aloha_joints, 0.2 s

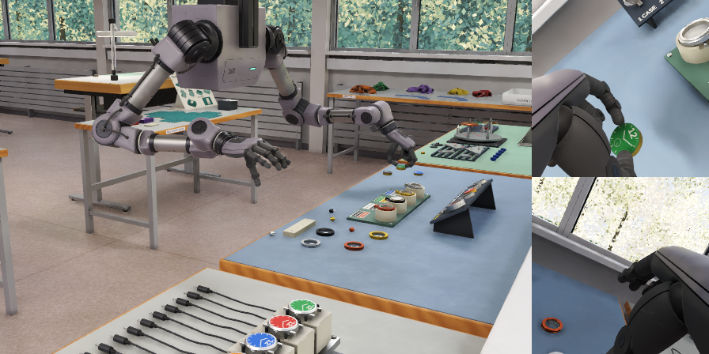R joints -42 22 135 -25 -22 55, 363 -300 190, 61 13 -78, 79 -16 59, 96, tips 15 -12 123, 26 105 124, 5 106 125, -16 106 122, -40 102 103. L joints -3 38 102 31 -59 10, 476 465 66, 0 1 -100, -100 -3 0, 18, tips 15 -23 109, 23 -67 110, 5 -45 63, -12 -42 56, -28 -40 51. Torso joints 547. Base. Camera 1129 -1619 563, -49 83 -24, 86 51 1
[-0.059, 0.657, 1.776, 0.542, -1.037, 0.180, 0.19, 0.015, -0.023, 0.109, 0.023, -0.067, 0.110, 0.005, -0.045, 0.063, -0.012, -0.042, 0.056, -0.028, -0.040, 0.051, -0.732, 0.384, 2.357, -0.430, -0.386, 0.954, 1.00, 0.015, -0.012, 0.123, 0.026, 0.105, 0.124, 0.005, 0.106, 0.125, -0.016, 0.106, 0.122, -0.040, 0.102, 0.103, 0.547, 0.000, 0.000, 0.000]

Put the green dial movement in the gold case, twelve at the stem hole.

[0.057, 0.570, 1.745, 0.701, -1.142, -0.203, 0.03, 0.016, -0.027, 0.107, 0.023, -0.061, 0.108, 0.005, -0.045, 0.063, -0.012, -0.042, 0.056, -0.027, -0.040, 0.051, -0.731, 0.386, 2.357, -0.429, -0.386, 0.954, 1.00, 0.015, -0.012, 0.123, 0.026, 0.105, 0.124, 0.005, 0.106, 0.125, -0.016, 0.106, 0.122, -0.040, 0.102, 0.103, 0.547, 0.000, 0.000, 0.000]
